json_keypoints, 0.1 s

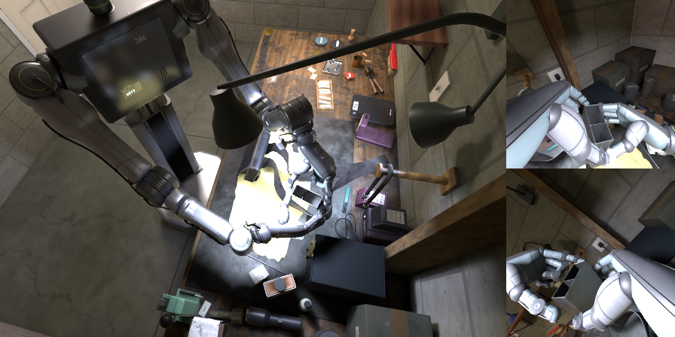R 773 156 1096, -31 95 0, 95 31 0, 80, tips 19 3 148, 25 101 149, 5 101 149, -15 101 145, -33 100 130. L 771 154 1146, 12 -37 -92, -95 -31 0, 70, tips 18 4 148, 17 -116 149, 8 -52 88, -12 -48 76, -26 -47 70. Camera 937 -168 1886, -40 30 -87, 66 75 -5
{"right": {"points": [810.5, 41.4, 1096.3, 725.7, 140.1, 1096.2, 821.2, 171.1, 1096.5], "thumb": [18.5, 3.1, 148.4], "index": [25.0, 101.2, 149.0], "middle": [4.7, 101.4, 149.0], "ring": [-14.9, 101.1, 144.8], "little": [-32.9, 99.8, 130.0]}, "left": {"points": [757.1, 198.1, 1256.9, 728.5, 139.5, 1146.5, 814.3, 167.7, 1146.2], "thumb": [18.1, 4.1, 147.9], "index": [17.4, -116.3, 149.1], "middle": [7.5, -51.9, 87.9], "ring": [-11.6, -48.0, 75.5], "little": [-25.7, -46.7, 69.7]}}

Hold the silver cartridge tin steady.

{"right": {"points": [810.3, 41.7, 1096.4, 732.5, 142.6, 1096.4, 814.3, 169.1, 1096.7], "thumb": [17.6, 24.1, 148.4], "index": [25.0, 91.1, 148.5], "middle": [4.9, 95.7, 148.3], "ring": [-14.8, 97.9, 144.7], "little": [-33.0, 100.5, 130.0]}, "left": {"points": [748.2, 225.6, 1278.9, 723.8, 170.2, 1165.8, 808.2, 202.9, 1167.8], "thumb": [18.2, 4.8, 147.9], "index": [17.4, -117.0, 148.3], "middle": [7.5, -51.8, 87.2], "ring": [-11.6, -48.0, 78.6], "little": [-25.5, -46.5, 70.1]}}
